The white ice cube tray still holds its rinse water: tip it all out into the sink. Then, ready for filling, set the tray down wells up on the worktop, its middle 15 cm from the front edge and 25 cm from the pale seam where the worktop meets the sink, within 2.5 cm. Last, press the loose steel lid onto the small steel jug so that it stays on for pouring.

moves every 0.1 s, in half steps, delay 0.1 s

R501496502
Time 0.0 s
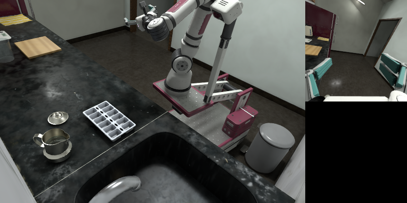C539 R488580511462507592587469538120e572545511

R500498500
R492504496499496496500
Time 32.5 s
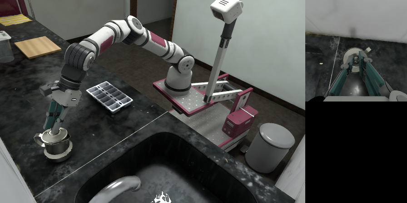C539 R429631371465584459423499564015e481586478

R506512498
R503496497
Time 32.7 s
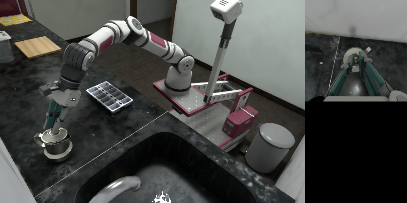C539 R429631372467586461423499564015e481587476

R503484497
R504474501
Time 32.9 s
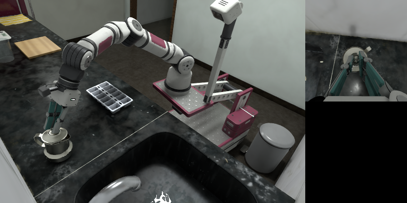C539 R429631371468587462423500563015e481588476

R509470507
R512472515
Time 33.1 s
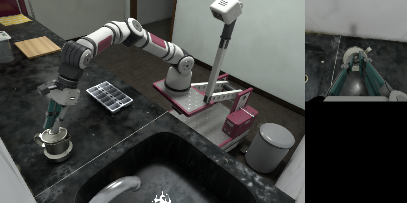C539 R430629371468587461423500563015e482587476

R513480519
R512488517
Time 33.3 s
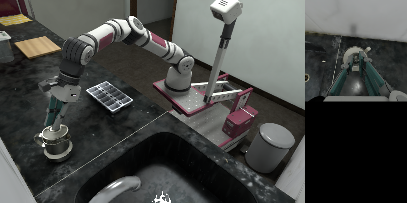C539 R431626372468586461423500563015e482585477

R508494510
hold
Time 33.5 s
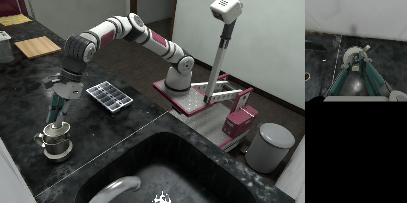C539 R432626374468586461423500563015e483583480

hold
hold
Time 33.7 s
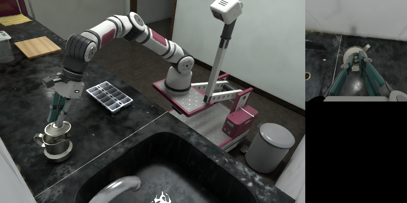C539 R432625374468586461423500563015e483583480

hold
R493498492501500496500
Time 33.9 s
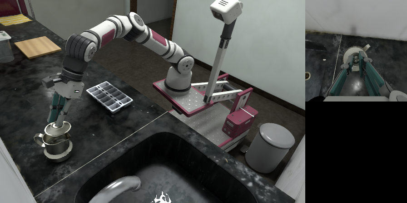C539 R432625374468587461423500563015e483583480

R486502484503500490500
R485508482503500490500
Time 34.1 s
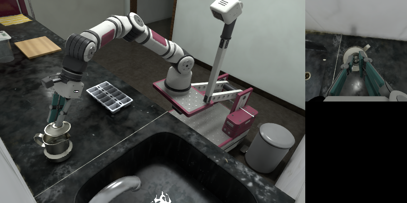C539 R432625374469587461423501563015e482584478

R489510487502500495500
R494512494
